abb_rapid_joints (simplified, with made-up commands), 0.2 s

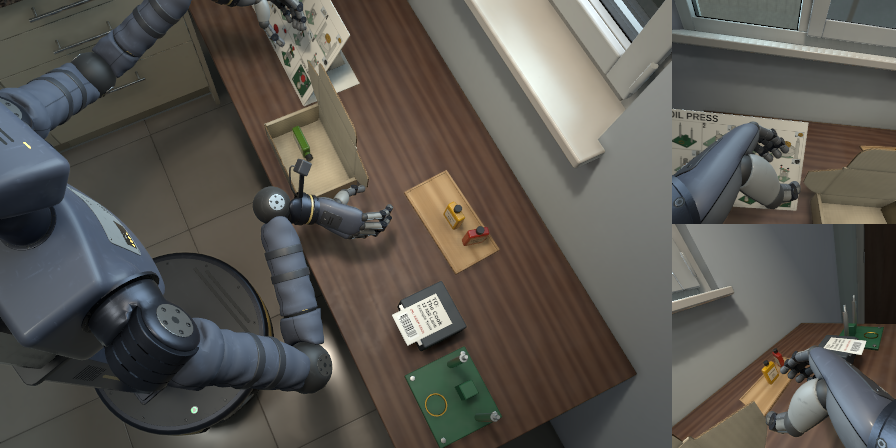R joints 28 29 -56 117 -31 -108 144, 543 -206 854, 83 0 -55, 8 -99 12, 58, tips 14 10 124, 21 83 125, 4 84 125, -12 84 121, -28 87 109. L joints 39 29 -16 89 58 -70 35, 650 180 923, 3 -67 -74, -100 -4 0, 44, tips 15 -18 125, 21 -76 125, 4 -76 125, -12 -77 122, -28 -79 110. Torso joints 628. Camera 196 -475 1976, 21 24 -95, 75 -66 0
T_ROB_R: MoveAbsJ [28.1,29.4,-56.5,116.5,-30.6,-107.8,143.6], v10, fine, tool0;
T_ROB_R: g_MoveTo 58.4;
T_ROB_R: Set_thumb [14.5,10.1,124.2];
T_ROB_R: Set_index [20.8,83.2,125.3];
T_ROB_R: Set_middle [3.7,83.8,125.4];
T_ROB_R: Set_ring [-12.2,83.8,121.5];
T_ROB_R: Set_little [-27.8,86.6,108.8];
T_ROB_L: MoveAbsJ [39.5,28.8,-15.6,89.1,58.2,-70.2,34.6], v10, fine, tool0;
T_ROB_L: g_MoveTo 43.7;
T_ROB_L: Set_thumb [15.3,-17.7,124.5];
T_ROB_L: Set_index [21.0,-76.5,125.4];
T_ROB_L: Set_middle [4.1,-76.3,125.1];
T_ROB_L: Set_ring [-12.4,-77.4,121.7];
T_ROB_L: Set_little [-27.7,-78.6,109.5];
Set_torso [628.5];

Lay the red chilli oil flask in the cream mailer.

T_ROB_R: MoveAbsJ [27.2,23.5,-41.9,109.1,-28.6,-108.7,135.2], v300, fine, tool0;
T_ROB_R: g_MoveTo 58.3;
T_ROB_R: Set_thumb [14.5,10.2,124.3];
T_ROB_R: Set_index [20.8,83.4,125.3];
T_ROB_R: Set_middle [3.7,83.9,125.4];
T_ROB_R: Set_little [-27.7,86.6,108.8];
T_ROB_L: MoveAbsJ [39.5,28.8,-15.6,89.1,58.2,-70.1,34.5], v10, fine, tool0;
T_ROB_L: g_MoveTo 44.0;
T_ROB_L: Set_thumb [15.4,-17.4,124.5];
T_ROB_L: Set_index [20.9,-76.5,125.0];
T_ROB_L: Set_middle [4.1,-76.5,125.1];
T_ROB_L: Set_ring [-12.4,-77.2,121.7];
T_ROB_L: Set_little [-27.5,-78.6,109.7];
